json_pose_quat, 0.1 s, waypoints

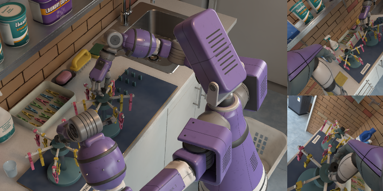R 529 -42 244, 0 0 -100, 11 99 0, 25, tips 16 26 124, 23 66 125, 6 66 125, -11 43 56. L 329 399 449, 0 0 -100, -92 39 0, 90, tips 15 6 124, 23 -99 125, 6 -99 125, -10 -40 66. Base. Camera -263 1072 1477, 35 -65 -68, -88 -48 1
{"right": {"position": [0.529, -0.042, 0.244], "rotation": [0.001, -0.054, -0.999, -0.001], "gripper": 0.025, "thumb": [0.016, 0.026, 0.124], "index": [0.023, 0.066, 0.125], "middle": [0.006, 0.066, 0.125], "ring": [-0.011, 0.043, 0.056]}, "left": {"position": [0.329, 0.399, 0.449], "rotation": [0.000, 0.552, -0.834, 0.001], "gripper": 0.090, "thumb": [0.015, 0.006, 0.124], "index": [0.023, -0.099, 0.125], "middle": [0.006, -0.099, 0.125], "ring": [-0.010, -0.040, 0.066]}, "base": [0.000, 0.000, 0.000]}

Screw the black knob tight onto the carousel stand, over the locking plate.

{"right": {"position": [0.529, -0.043, 0.240], "rotation": [0.000, -0.055, -0.999, 0.000], "gripper": 0.010, "thumb": [0.017, 0.043, 0.119], "index": [0.022, 0.058, 0.122], "middle": [0.006, 0.058, 0.122]}, "left": {"index": [0.024, -0.099, 0.126], "middle": [0.006, -0.100, 0.126], "ring": [-0.010, -0.041, 0.066]}}
